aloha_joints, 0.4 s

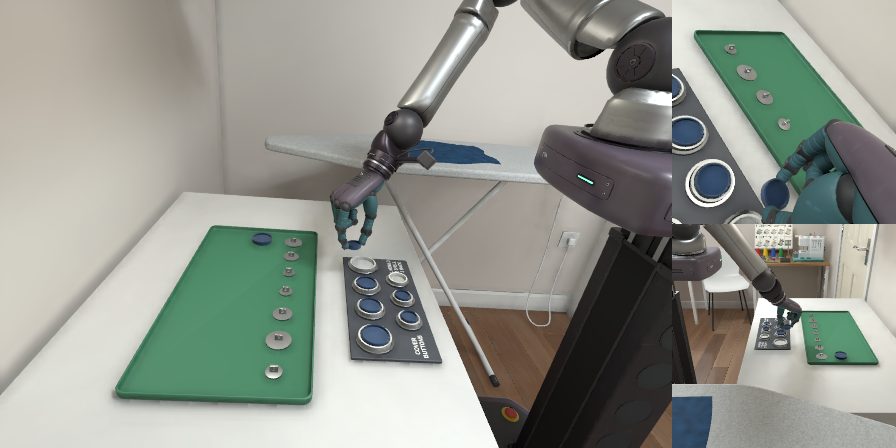R joints 65 69 40 114 18 2 -97, 443 -78 80, -5 9 -99, 84 54 0, 14, tips 15 26 124, 15 65 126, 7 45 63, -10 43 56, -22 42 51. Torso joints 782. Camera 492 576 433, -2 -90 -44, -100 -2 8
[1.139, 1.200, 0.702, 1.992, 0.314, 0.035, -1.696, 0.14, 0.015, 0.026, 0.124, 0.015, 0.065, 0.126, 0.007, 0.045, 0.063, -0.010, 0.043, 0.056, -0.022, 0.042, 0.051, 0.782]

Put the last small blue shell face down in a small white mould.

[1.340, 1.244, 0.698, 2.195, 0.216, -0.036, -1.753, 0.00, 0.016, 0.035, 0.122, 0.016, 0.056, 0.123, 0.007, 0.045, 0.063, -0.010, 0.043, 0.056, -0.021, 0.042, 0.051, 0.781]
